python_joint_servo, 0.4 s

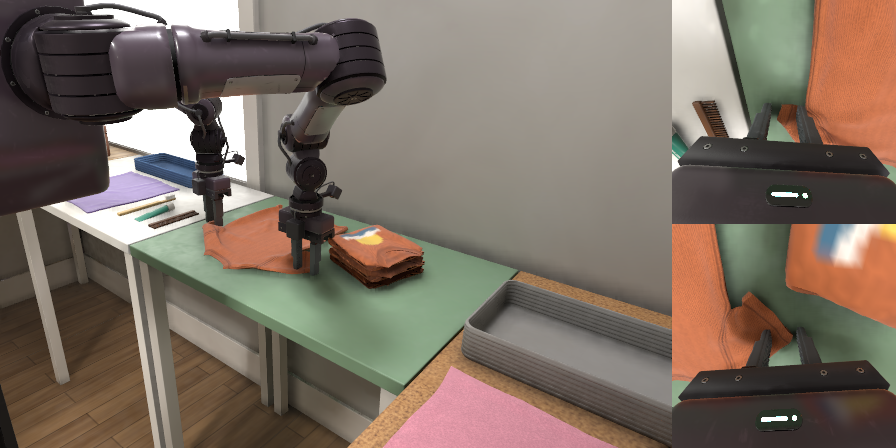R joints 93 31 -121 92 -60 2 147, 487 -158 14, 1 1 -100, 7 -100 -1, 34. L joints 93 32 -121 84 -61 6 135, 521 191 16, 0 -1 -100, -14 -99 1, 34. Torso joints 733. Base. Camera -191 -777 482, 72 58 -38, 63 -78 2
right.servo_j([1.630, 0.536, -2.116, 1.603, -1.044, 0.031, 2.561])
right.gripper.move(0.034)
left.servo_j([1.617, 0.553, -2.104, 1.459, -1.061, 0.099, 2.348])
left.gripper.move(0.034)
torso.move(0.733)
base.move(0.000, 0.000, 0.000)

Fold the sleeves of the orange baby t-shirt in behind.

right.servo_j([1.623, 0.520, -2.114, 1.585, -1.049, 0.038, 2.562])
right.gripper.move(0.019)
left.servo_j([1.611, 0.544, -2.103, 1.452, -1.063, 0.099, 2.350])
left.gripper.move(0.019)
